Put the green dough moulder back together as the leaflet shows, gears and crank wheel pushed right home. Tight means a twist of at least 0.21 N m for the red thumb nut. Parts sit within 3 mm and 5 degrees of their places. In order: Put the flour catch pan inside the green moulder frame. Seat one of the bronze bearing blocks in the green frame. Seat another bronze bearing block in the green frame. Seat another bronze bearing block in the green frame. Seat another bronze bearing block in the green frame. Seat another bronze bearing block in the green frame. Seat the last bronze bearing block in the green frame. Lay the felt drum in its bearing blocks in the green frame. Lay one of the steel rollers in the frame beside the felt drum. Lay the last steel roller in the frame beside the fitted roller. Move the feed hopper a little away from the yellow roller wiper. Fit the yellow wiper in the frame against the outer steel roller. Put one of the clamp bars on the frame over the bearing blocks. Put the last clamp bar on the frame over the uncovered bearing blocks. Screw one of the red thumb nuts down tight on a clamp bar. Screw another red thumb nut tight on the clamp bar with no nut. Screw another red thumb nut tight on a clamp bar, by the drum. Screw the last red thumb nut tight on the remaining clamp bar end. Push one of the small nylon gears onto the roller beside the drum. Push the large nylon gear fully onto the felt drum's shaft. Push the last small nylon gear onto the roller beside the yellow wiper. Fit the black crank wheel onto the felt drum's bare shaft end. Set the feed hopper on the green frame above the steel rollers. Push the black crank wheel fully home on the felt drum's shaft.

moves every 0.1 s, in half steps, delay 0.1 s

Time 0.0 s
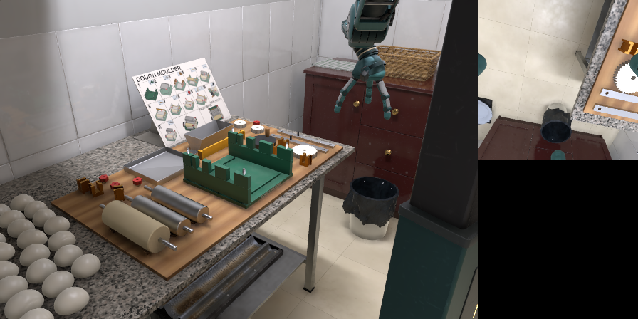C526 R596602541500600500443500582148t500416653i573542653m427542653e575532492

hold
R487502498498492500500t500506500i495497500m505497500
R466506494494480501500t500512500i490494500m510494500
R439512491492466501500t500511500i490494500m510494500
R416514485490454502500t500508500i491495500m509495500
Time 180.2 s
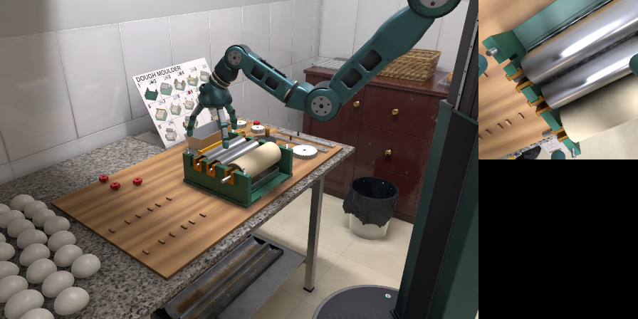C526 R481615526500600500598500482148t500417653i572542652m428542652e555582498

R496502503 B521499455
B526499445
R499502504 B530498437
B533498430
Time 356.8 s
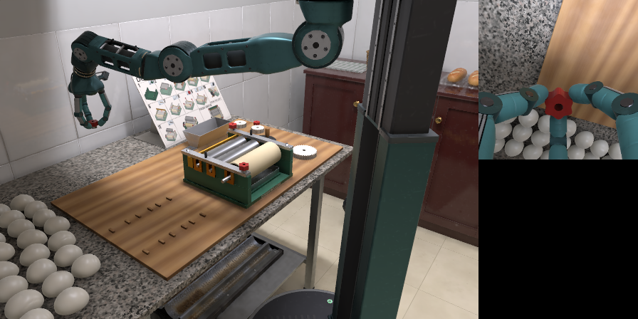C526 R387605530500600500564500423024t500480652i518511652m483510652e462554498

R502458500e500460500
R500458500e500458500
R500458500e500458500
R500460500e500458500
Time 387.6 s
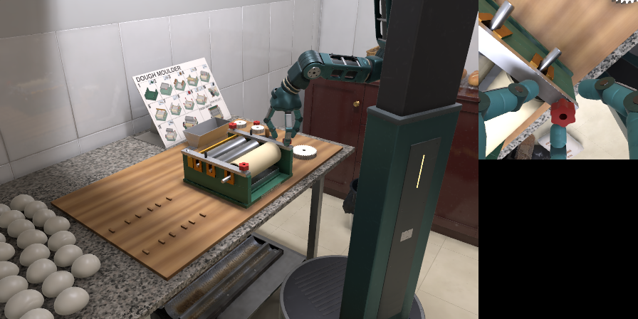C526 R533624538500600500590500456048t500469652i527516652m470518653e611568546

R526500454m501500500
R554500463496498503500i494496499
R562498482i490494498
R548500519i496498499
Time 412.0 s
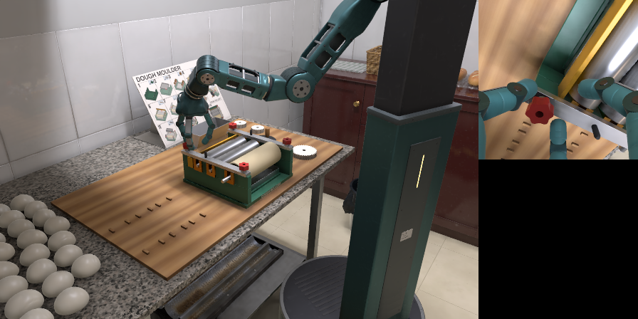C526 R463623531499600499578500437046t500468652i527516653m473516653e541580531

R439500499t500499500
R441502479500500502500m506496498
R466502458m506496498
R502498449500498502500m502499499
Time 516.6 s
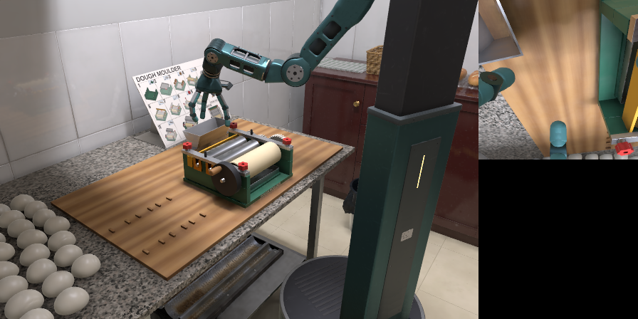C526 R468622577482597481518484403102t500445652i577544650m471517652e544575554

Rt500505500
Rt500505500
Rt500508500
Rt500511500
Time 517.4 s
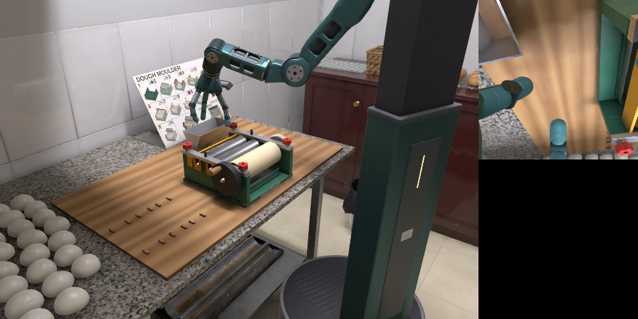C526 R468622577482597481518484403086t500466652i577544650m473516652e544575554

Rt500512495i466480508m523487489
Rt500515494i462478507m521488488
Rt500510496m512493493
R489502506t500503499i465480505m503498499
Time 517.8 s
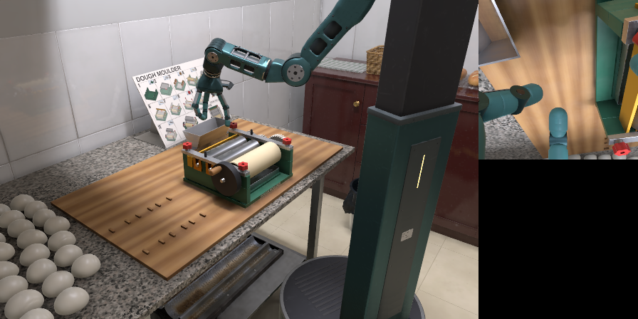C526 R469622576484597480518483403059t500476647i572541653m494503643e543575554

Rm499501502
Rt500499501
hold
hold
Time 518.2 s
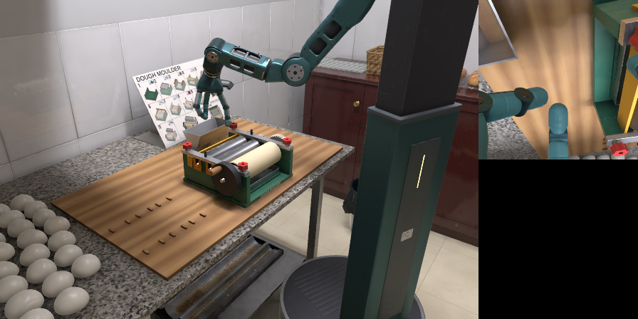C526 R469622576485597480518482403054t500479647i570541653m497502642e543574554

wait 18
R485498507
R481494508
R477484506
R474474505
R471460506
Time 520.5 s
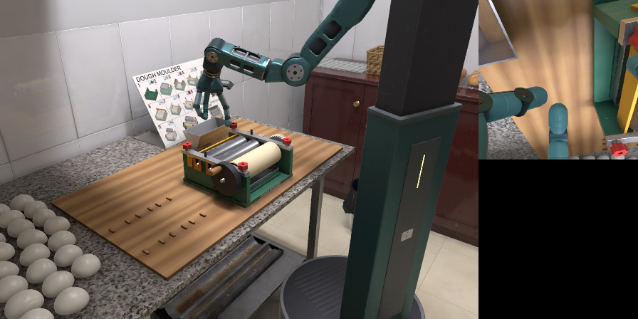C526 R467619577482597481519484403039t500479647i550529658m497502642e542574554

R487468498t500509498i478487496
R495468497t500492506i512507497m478513511
R499472496t500487506i491495496m476514511
R502484498i491495497m481511507
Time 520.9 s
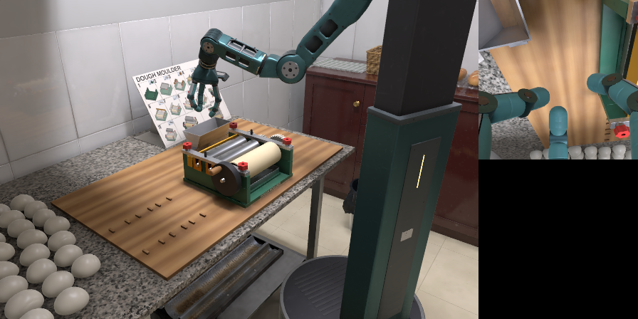C526 R465613577482597481519484403046t500474652i540523655m481511651e540572555

Rt500495501
R498500500
hold
hold
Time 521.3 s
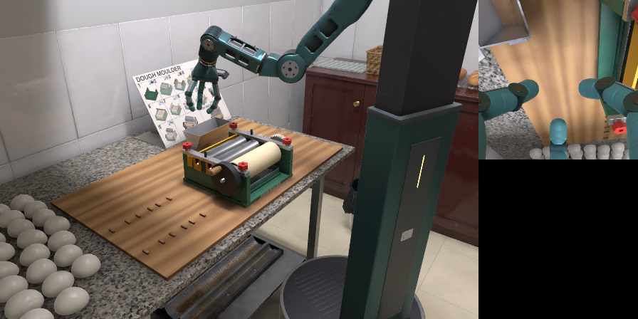C526 R465612577482597481520484403046t500469652i528516653m473515652e540572555

hold
R502498500
R500490500e502490500
R500480500e502480500
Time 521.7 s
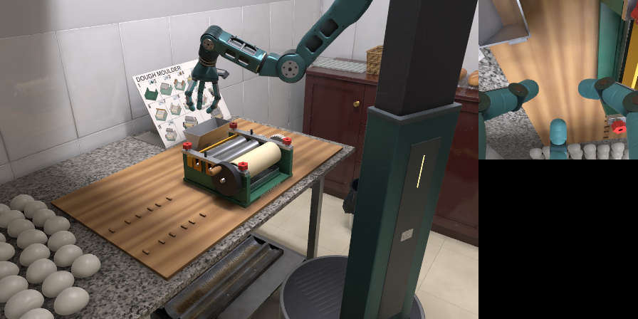C526 R465612577482596481519484403046t500469652i528516653m473515652e540572555

R500480500e500478500
hold
hold
R500500500
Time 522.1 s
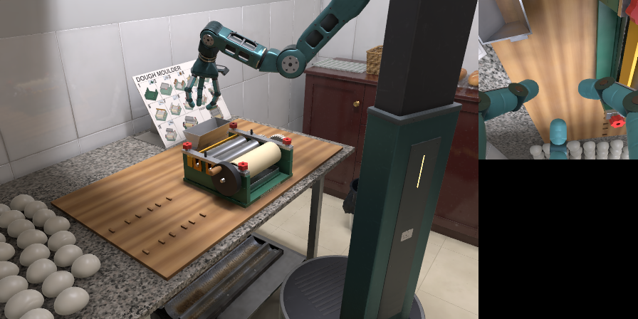C526 R465608577482597481520484403046t500469652i528516653m473515652e540568555

hold
hold
R520506496506486499500
R541512490511472496500
R562522484515458493500
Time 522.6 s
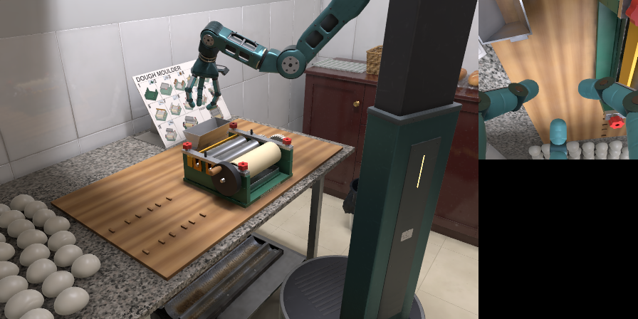C526 R466609577483597482523486404046t500469652i528516653m473515652e541569554

R576524482519446492500
R586528480520440490500
R584526480520442490500
R570522485519452492500
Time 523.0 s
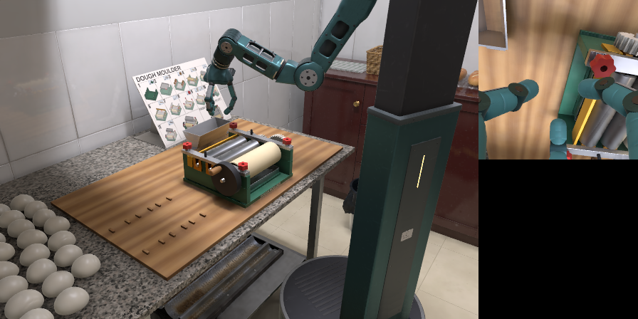C526 R482614573494599491556495417046t500469652i528516653m473515652e555579550

R553516488513464495500
R527510493507480497500
R508504499
hold
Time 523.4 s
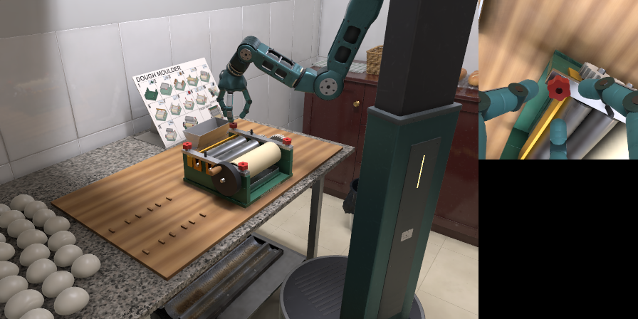C526 R493617571499600501576501435046t500469652i528516653m473515652e567583546

hold
R500506500
R500510500
R502516500
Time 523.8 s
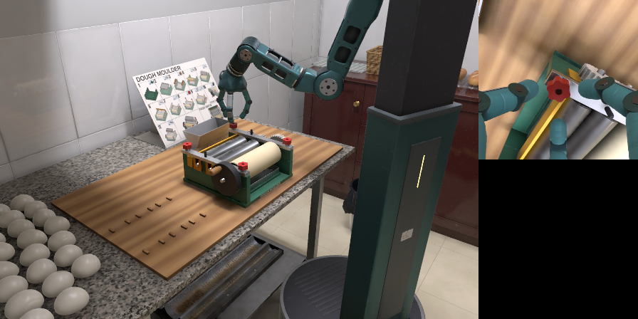C526 R493618571500600501576501435046t500469652i528516653m473515652e567583546

R500520500
R500522500498500500500
R500522500
R500518500
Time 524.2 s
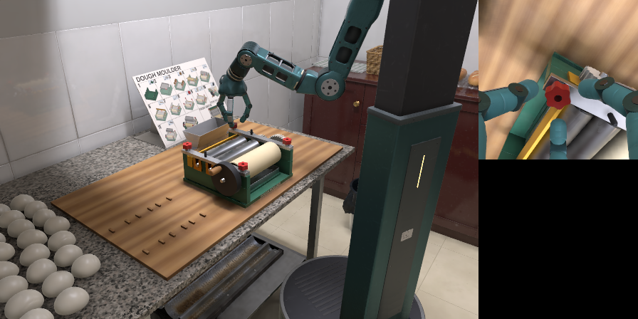C526 R493622571500600500576500435046t500469652i528516653m473515652e569584546

R500514500500500500500
hold
R500502500
hold
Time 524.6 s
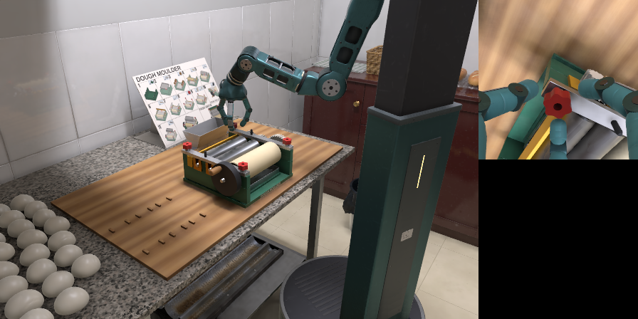C526 R493625571500600500576500435046t500469652i528516653m473515652e569584546

hold
R500500500500486500500t500505500i495497500m504498500
R500500500500472500500
R500498502500478500500t500505500i495497500m504498500
Rt500505500i495497500m504497500
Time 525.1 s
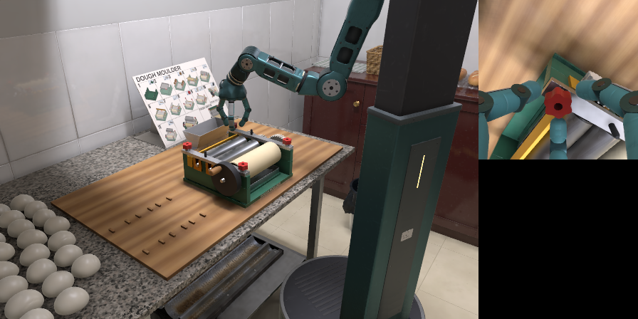C526 R493625571500600500582500443039t500473652i524514653m476514652e570584546

R500500500t500505500i495497500m504498500
Rt500505500i495497500m504497500
Rt500505500i495497500m504497500
R500500500500502500500t500501500i498499499m501500500
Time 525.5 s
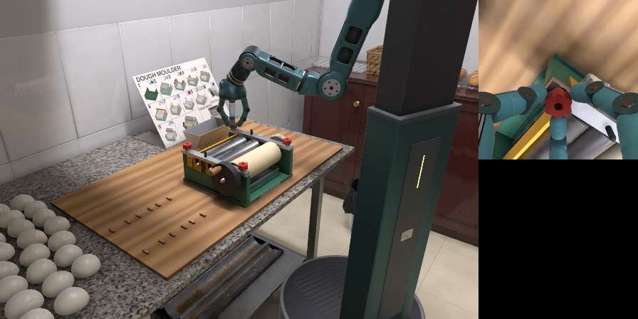C526 R493625571500600500584500446027t500478653i519511653m480511653e570584546

R500500500500516500500t500511495i485491492m513492493
R500502500500532500500t500521489i473484482m526485483
R500500500500544500500t500528483i465480473m534480474
R500498498500552500500i467481474m533481475
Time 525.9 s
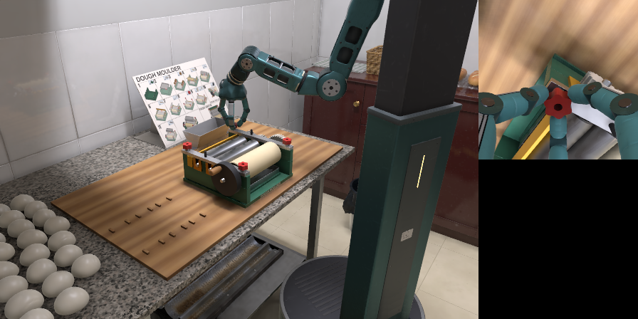C526 R493625571500600499575500433022t500481652i517510652m482510652e569584546

R498498498500556500500t500520489i473485482m526485483
R498498500500558500500
R500498500500556500500t500522488i471483479m527484481
R500498500500554500500t500524486i468482476m530483478
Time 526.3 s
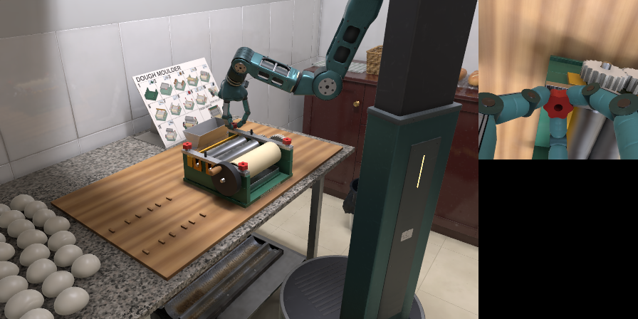C526 R493625571500600499543499410019t500482651i515509651m484509651e564582545

R498498500500550498500i469482476
R498498500500544498500
R500498500500530500500
hold
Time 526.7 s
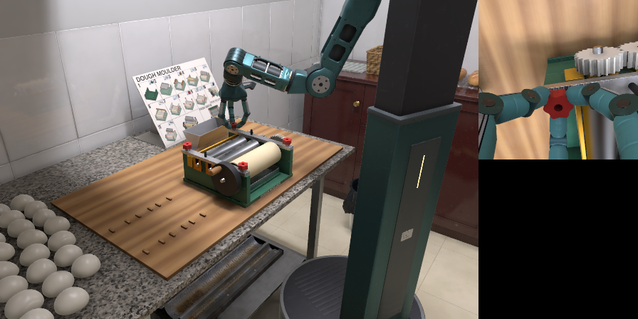C526 R493625571500600499513499401019t500482651i515509651m484509651e560581545

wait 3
R498496500
hold
hold
Rt500513494i483490490m516490491
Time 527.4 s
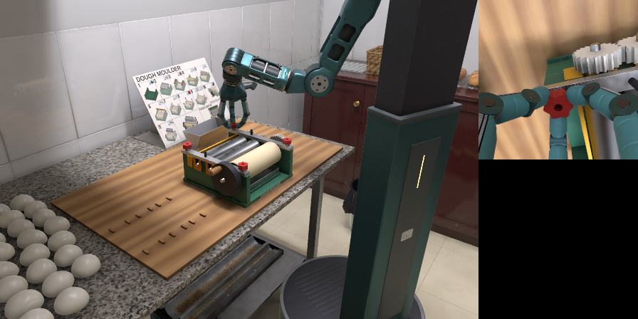C526 R493625571500600499511499401020t500482651i516509651m484509651e559581545

Rt500499500i499500500m501500500
Ri501500500m499500500
Rt500499500i501500500m499501500
Rt500499499i500500499m499501499
Rt500498499i501500499m498501499
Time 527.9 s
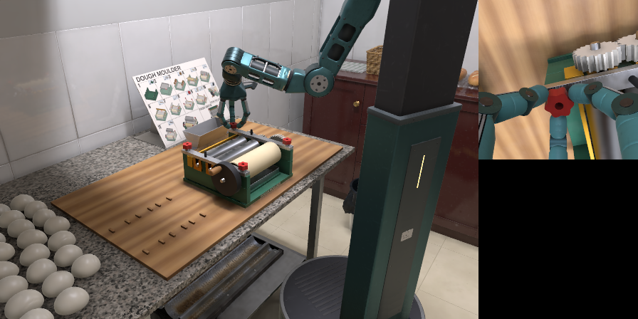C526 R493625571500600499510499400025t500480651i518511653m482511652e559581545

Rt500491500i508505499m492505500
Rt500485501i515509499m487507501
Rt500481501i517510500m484509501
Rt500481501i516509501m484509501
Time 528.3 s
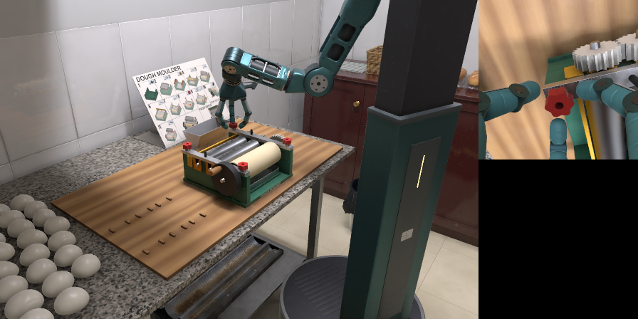C526 R493625571500600499509499400055t500464652i532518652m470518652e559580545

Rt500482501i515509501m484510501
Rt500483500i515509500m484510500
Rt500483500i515509500m484509500
Rt500483500i516509500m484509500
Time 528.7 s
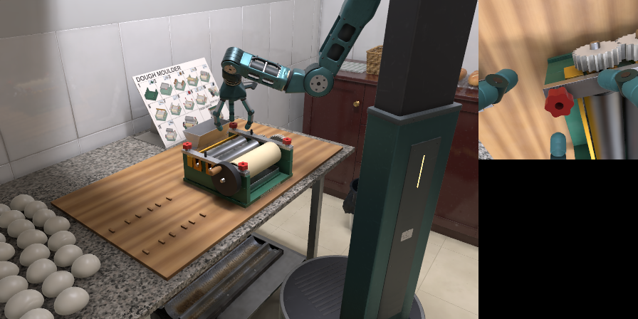C526 R493625571500600499509499400100t500441652i550529652m450529653e559580545

Rt500481500i516509500m484509500
Rt500483500i515509500m484509500
Rt500490500i512507499m489507499
Rt500493500
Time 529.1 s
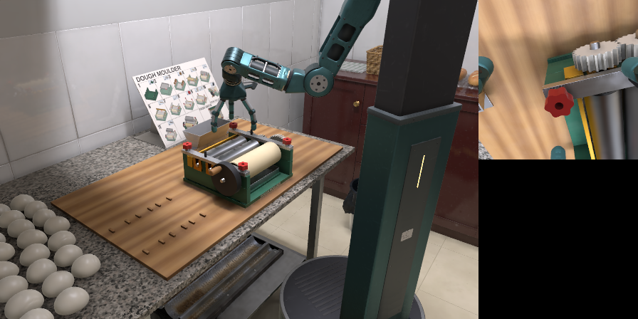C526 R493625571500600499509499400142t500420653i568539653m431540653e559580545

Rt500496500i502501500
Rt500499500
hold
hold
R500494500
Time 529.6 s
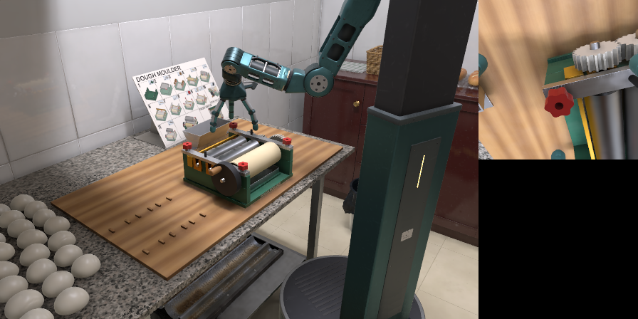C526 R493625571500600499509499400148t500417653i572542652m428541652e559580545

R500482500
R498470502500498500500
R497462507502496500500
R491464516502490500500
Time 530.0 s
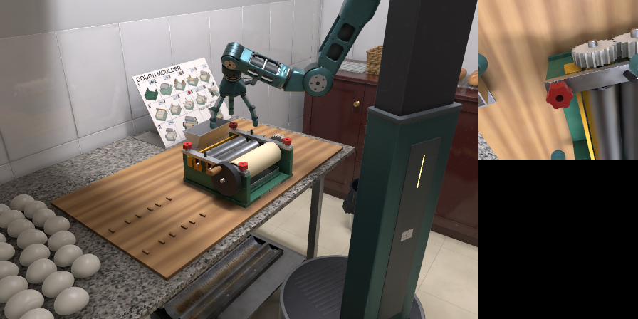C526 R493619571500600500511500401148t500417653i572541652m428541652e558580546

R485472527502484502500
R479484541502476502500
R473496552505470503500
R468508557507466503500
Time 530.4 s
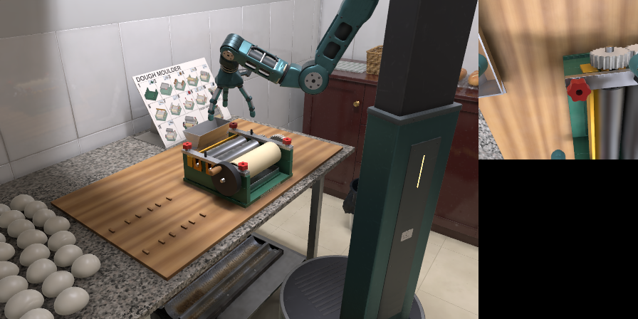C526 R489615578499600501524502403148t500417653i572541652m428541652e556579548

R468518559507464505500
R468526557505464505500
R470532557505466505500
R470534555505468505500
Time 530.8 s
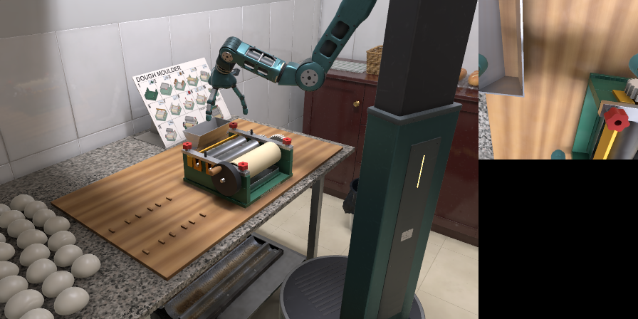C526 R482620592496600505551507414148t500417653i572541652m428541652e554578554

R473534552505470503500
R478532543505474503500
R480530536505478505500
R484528532505480503500
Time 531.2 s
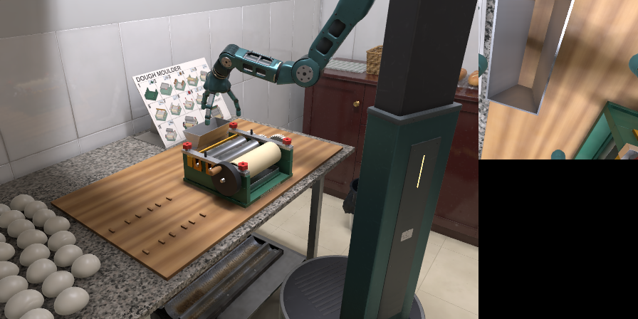C526 R477626601493600507565510425148t500417653i572541652m428541652e553576557

R485528529503480504500
R485526529503482504500
R485526527503484504500
R486524525502486502500
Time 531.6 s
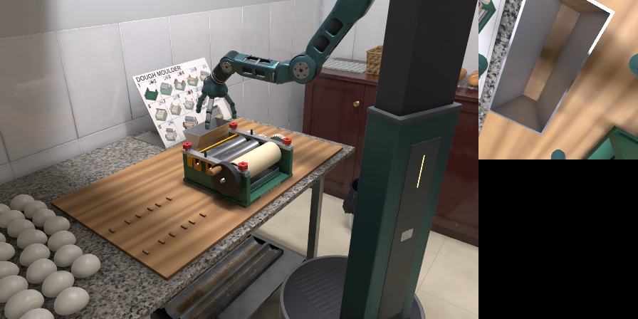C526 R473632607490599508575512435148t500417653i572541652m428541652e551574561

R490518520502488502500
R494510511
R499504504
hold
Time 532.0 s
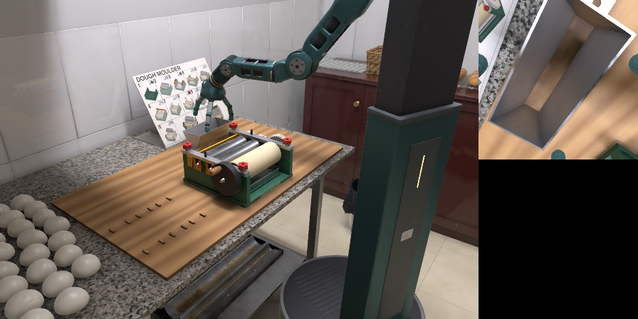C526 R471636611489599508579514440148t500417653i572541652m428541652e549572564

hold
hold
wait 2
R500502498500498500500
hold
